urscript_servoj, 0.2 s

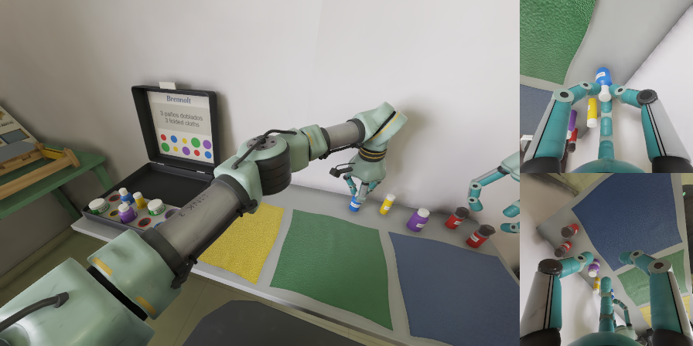R joints 105 48 -84 84 150 -138 -32, 531 -330 171, 0 0 -100, -53 85 0, 45, tips 0 -31 147, 27 15 147, -27 15 147. L joints 93 -10 -82 44 -132 105 79, 632 -99 70, 18 -9 -98, 50 86 1, 14, tips 0 13 146, 15 -9 146, -12 -7 146. Torso joints 244. Base. Head 20 36. Camera 109 27 475, 76 28 -59, 34 -94 0
servoj([1.8288, 0.8299, -1.4639, 1.4608, 2.6246, -2.4065, -0.5537]) # right
rq_move(174) # right
set_thumb([0.000, -0.031, 0.147]) # right
set_index([0.027, 0.015, 0.147]) # right
set_middle([-0.027, 0.015, 0.147]) # right
servoj([1.6206, -0.1676, -1.4267, 0.7594, -2.3080, 1.8371, 1.3856]) # left
rq_move(231) # left
set_thumb([0.000, 0.013, 0.146]) # left
set_index([0.015, -0.009, 0.146]) # left
set_middle([-0.012, -0.007, 0.146]) # left
set_torso([0.244])
set_base([0.000, 0.000, 0.0000])
set_head([0.3495, 0.6293])

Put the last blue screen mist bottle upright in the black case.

set_thumb([0.000, -0.031, 0.146]) # right
servoj([1.6309, -0.1611, -1.4263, 0.7716, -2.3050, 1.8480, 1.3866]) # left
rq_move(255) # left
set_thumb([0.000, 0.005, 0.142]) # left
set_index([0.006, -0.003, 0.141]) # left
set_middle([-0.002, -0.001, 0.140]) # left
